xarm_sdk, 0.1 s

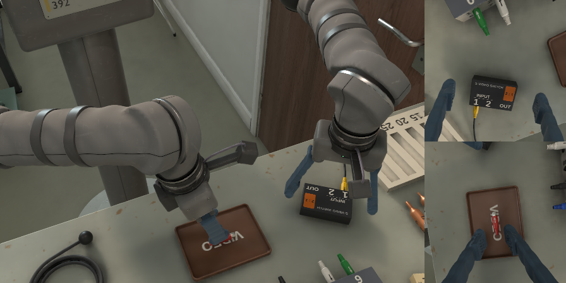R 638 16 70, 2 26 -97, 100 -10 -1, 29. L 689 220 72, -4 4 -100, -69 -73 0, 124. Camera 967 -157 666, -60 32 -73, 48 88 -1
right.set_servo_cartesian([638.2, 15.7, 70.0, -179.6, -15.1, 84.3])
right.set_gripper_position(200)
left.set_servo_cartesian([689.3, 220.3, 71.6, -179.9, 2.9, -43.5])
left.set_gripper_position(850)

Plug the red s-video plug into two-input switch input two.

right.set_servo_cartesian([637.9, 23.8, 54.1, -180.1, -14.9, 84.5])
right.set_gripper_position(135)
left.set_servo_cartesian([689.4, 222.6, 54.6, -180.0, 2.9, -43.8])
left.set_gripper_position(816)
